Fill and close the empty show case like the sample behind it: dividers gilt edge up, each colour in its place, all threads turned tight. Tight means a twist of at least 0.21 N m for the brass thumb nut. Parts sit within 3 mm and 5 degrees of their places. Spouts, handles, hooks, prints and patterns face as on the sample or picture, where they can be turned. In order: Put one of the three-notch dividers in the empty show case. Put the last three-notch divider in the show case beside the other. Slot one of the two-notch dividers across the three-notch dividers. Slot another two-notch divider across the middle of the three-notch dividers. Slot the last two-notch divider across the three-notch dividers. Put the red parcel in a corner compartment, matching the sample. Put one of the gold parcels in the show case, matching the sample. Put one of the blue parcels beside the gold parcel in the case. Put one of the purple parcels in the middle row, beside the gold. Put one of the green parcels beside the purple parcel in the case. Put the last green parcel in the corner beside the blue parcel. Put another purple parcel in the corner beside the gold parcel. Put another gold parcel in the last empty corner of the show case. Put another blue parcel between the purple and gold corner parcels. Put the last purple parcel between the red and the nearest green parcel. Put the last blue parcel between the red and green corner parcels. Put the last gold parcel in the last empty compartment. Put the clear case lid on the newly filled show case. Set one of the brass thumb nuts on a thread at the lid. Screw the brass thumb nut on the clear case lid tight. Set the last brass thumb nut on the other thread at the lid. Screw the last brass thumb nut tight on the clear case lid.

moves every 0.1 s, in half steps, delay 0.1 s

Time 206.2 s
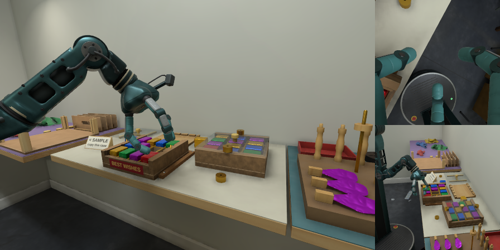C512 R482529352546585475456497410067t500458652i536521653m463521652e400515322

R497500500 B478501469
R494498498 B468501453
B460502443
R494498495 B454503435
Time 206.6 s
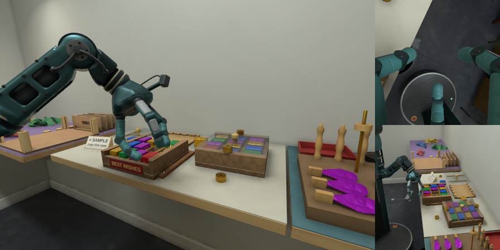C512 R476530338543585470447497415067t500458652i536521653m463521652e389515316

B450503430
B451503432
R500498503 B455503436
B461502444
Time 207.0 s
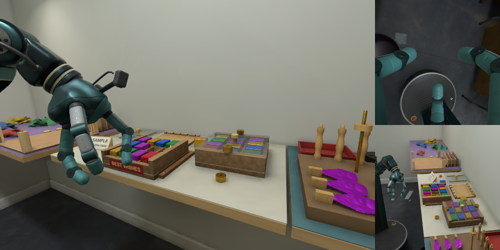C512 R458529312536585462431497428067t500458652i536521653m463521652e368515309

B470502458
B480501472
R506502502 B491501489
B498500504
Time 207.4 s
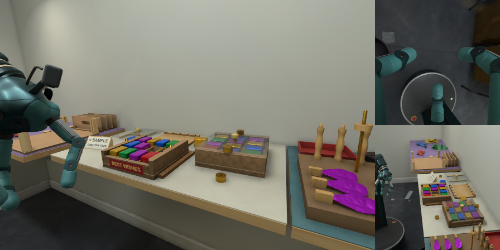C512 R445529300531585458423497437067t500458652i536521653m463521652e358515307

B501500516
B501500527
R497500503 B500500538
B500500547
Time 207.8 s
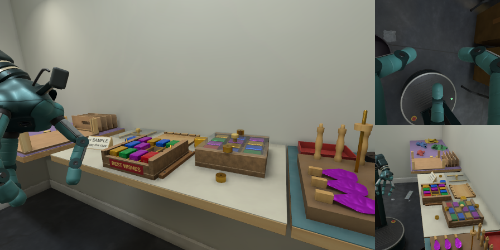C512 R447529307533585460427497432067t500458652i536521653m463521652e359515309

B500500556
R502500501 B500500564
B500500571
B500501575
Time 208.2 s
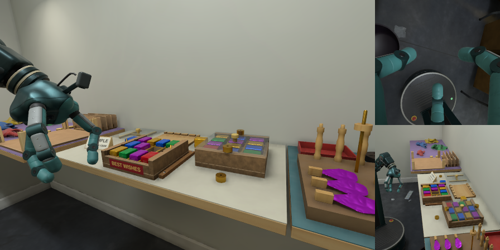C512 R445529326540585466440497420067t500458652i536521653m463521652e359515313

B500501577
B500501579
B500501579
B499501576
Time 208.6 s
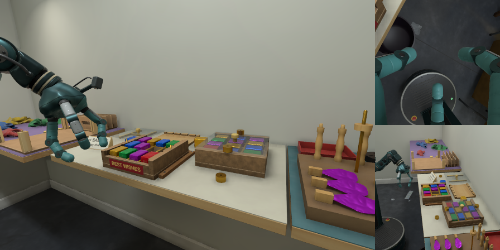C512 R437529353547585478463497407067t500458652i536521653m463521652e357515317

B499501571
B500501566
B500501558
B500501549
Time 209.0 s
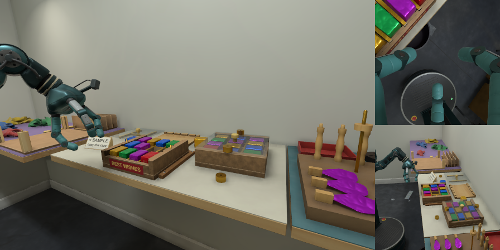C512 R427529370551585487480497402067t500458652i536521653m463521652e355515321

B500501540
R501500498 B500501529
B499501517
R501500498 B500501508
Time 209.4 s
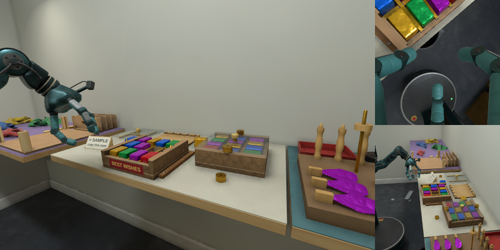C512 R420529380552585493491497400067t500458652i536521653m463521652e354515322

B507501510
B518501523
B530502537
B539502547
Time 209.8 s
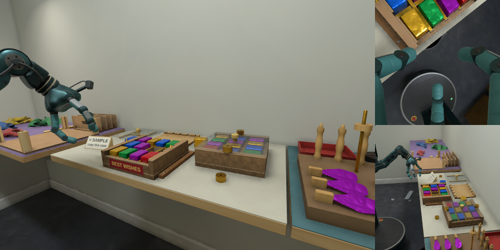C512 R418529387552585496497497400067t500458652i536521653m463521652e358515328

R503504508 B546502555
B550503562
B550503566
B547503562
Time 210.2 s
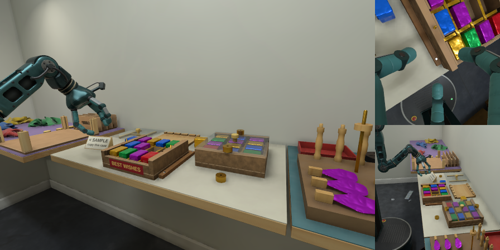C512 R417529417552585506516497401067t500458652i536521653m463521652e368515347

B542502554
B533501543
B522501528
B511500513
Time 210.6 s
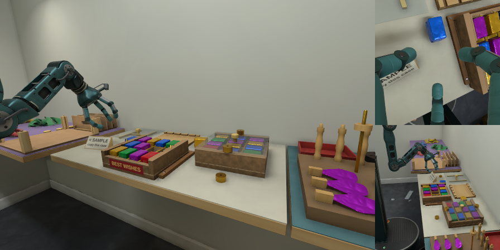C512 R411530441550585513531497405067t500458652i536521653m463521652e373515362

R499496492
hold
hold
hold
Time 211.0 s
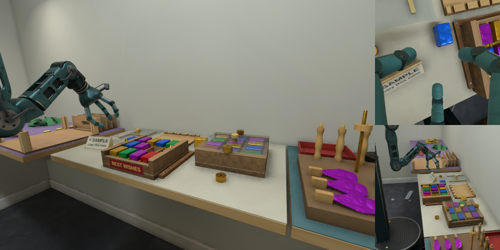C512 R411529441550585514532497405067t500458652i536521653m463521652e374515362

hold
hold
hold
hold
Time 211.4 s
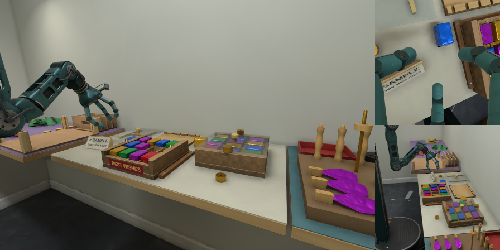C512 R410529441550585514532497405067t500458652i536521653m463521652e374515362

hold
R513500503497504500500t500499500i501501500m499500500
R530502505494508500500t500497500i503502500m498501500
R554504508487518502500
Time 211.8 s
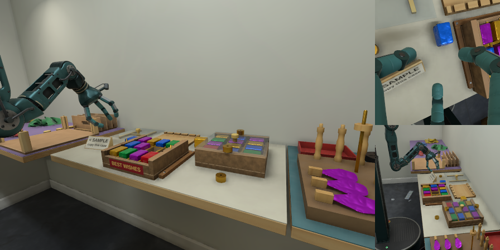C512 R413530442550586511530495405069t500457652i537521653m463521652e374515365

R574508509482530503500t500498500i502501500
R587520512477538502500
R589532514474542499500
R565542511479534497500
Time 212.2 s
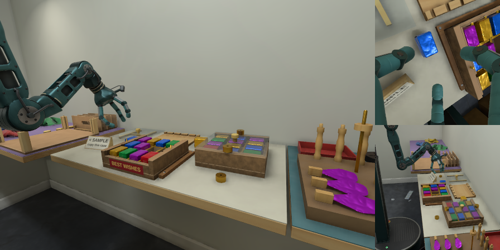C512 R431534443549586484504479402072t500455652i539522653m462522652e382512381

R534544506484522497500
R513528501
R501510498
R498502499501500498500
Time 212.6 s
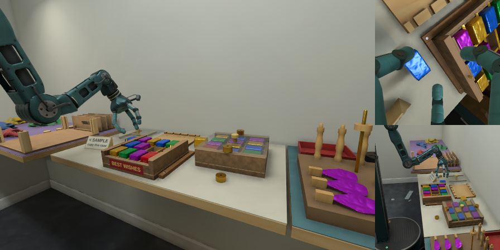C512 R436540444547584473494472404072t500455652i539522653m462522652e383511385

hold
hold
hold
hold
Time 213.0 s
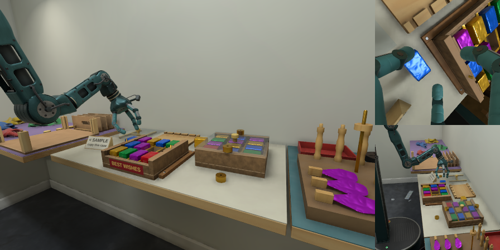C512 R436540444548584473494473404072t500455652i539522653m462522652e383511385

R500520500500502500500
R500542500500504500500
R500542500500504500500
R500530500t500502500i498499500m502499500
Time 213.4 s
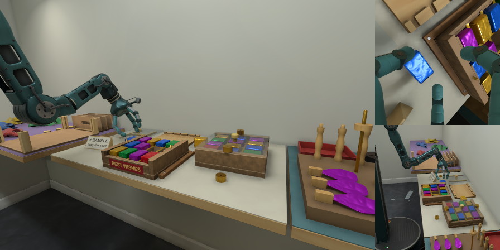C512 R436546443547584472492472404072t500455652i539522653m462522652e383511384

R500522500t500503499i496498499m504498499
R500518500t500502500i498499500m502499500
R500510500t500506500i494497500m505497500
Rt500510500i496498500
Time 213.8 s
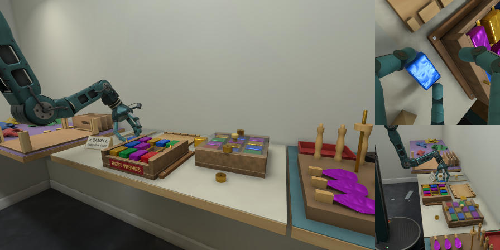C512 R436550444547584472491472404066t500458652i536521652m464521652e382511383

Rt500504500i496498500
Rt500499500i496498500m500500501
Rt500498500i496498500
Rt500502500i499500500m501499500
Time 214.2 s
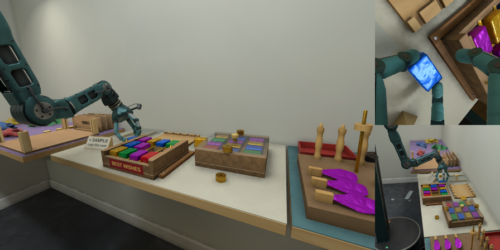C512 R436550444547584472491473404059t500461652i531518652m466520653e382511383

Rt500507499i495497499m507496498
Rt500511498i490494497m513493496
Rt500512497i487493496m516491495
R500498500
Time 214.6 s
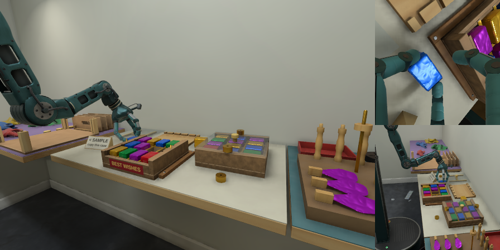C512 R436551444547584472491473404049t500464652i522513650m468519652e382511383

R500484500t500513496i494496497m516491495
R501466498i497498499
R508440491i499499500
R518418479
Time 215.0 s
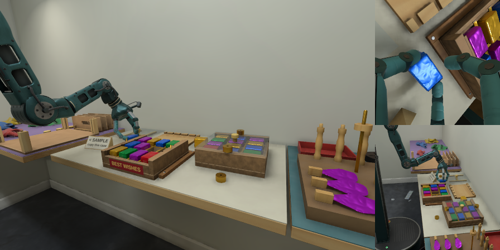C512 R436543443547584472492473404044t500464652i516510648m468519652e383511384

R535416459502498501500t500512497i501501501m515492496
R551428441
R564448426499498502500t500511497m514492496
R572466420499498502500i501501500m514492496
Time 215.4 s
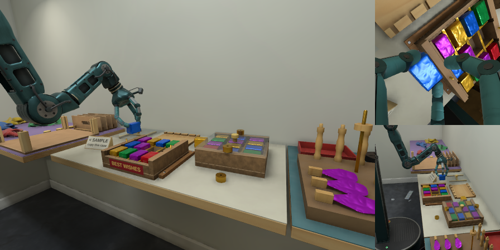C512 R445529433547584474493474404045t500465652i517510649m468519653e388511383

R576482415t500510497i502501500m513493496
R576492412500498500500
R575500411
R575506414499498502500m514493496
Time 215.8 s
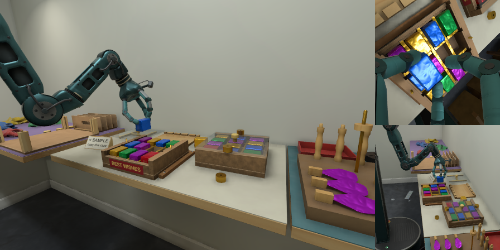C512 R463525412547585475495474404047t500465652i519511649m467519653e393511377

R573516415t500511497i499499500m515492496
R570524420500498500500
R552534440
R533538462
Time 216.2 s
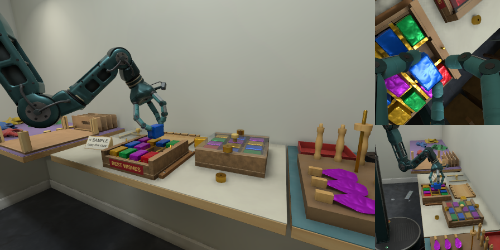C512 R476530397546585475497474404046t500465652i518511649m468519653e397511372

R516526482
Rt500510497i501500500m514493496
hold
Rm513493496
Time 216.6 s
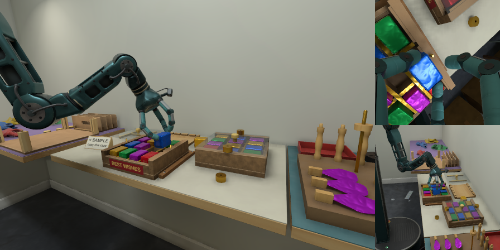C512 R479534393546585475497474404046t500465652i518510649m467519653e397511371

Rm513494496
R499502502m514493496
R499504502m514493496
R498510499
R498514499
